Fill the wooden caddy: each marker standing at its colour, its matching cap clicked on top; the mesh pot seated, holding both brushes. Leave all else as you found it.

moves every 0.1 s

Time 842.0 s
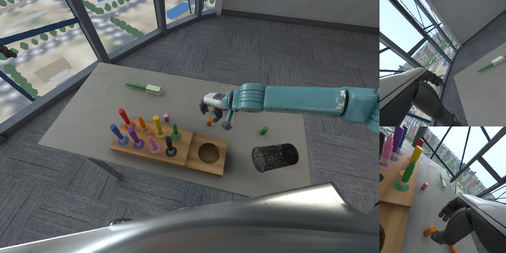C559 R518634339496600504433494574037t515521625i521573626m504572626e601565294 L375575334500599514500514401096t515512623i521394624m504394625e373564240 E490560

hold
hold
R499508500
R499515500
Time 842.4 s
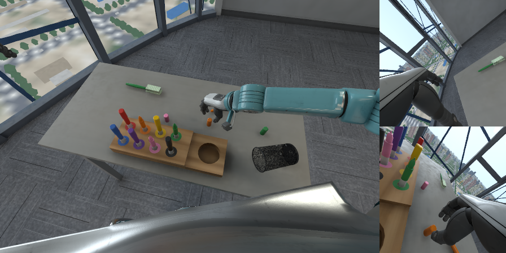C559 R518635339496600504434494575037t515521625i521573626m504572626e600565294 L375575334500599514500514401096t515512623i521394624m504394625e373564240 E490560

R500519499
R500518500t500504500i500497500m500497500
R500514500t500510500i500491500m500491500
R500508500t500504500i500495500m500497500
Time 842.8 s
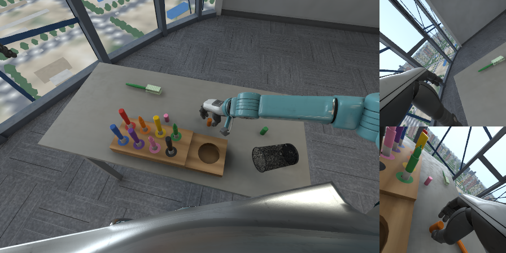C559 R518643339496600504434495575029t515525625i521569626m504569626e598569293 L375575334500599514500514401096t515512623i521394624m504394625e373564240 E490560

R500504500t501506499i500496499m500498499
R500502500t500502500i500497500m500497500
Rt500504500i500495500m500495500
Rt500504500m500495500
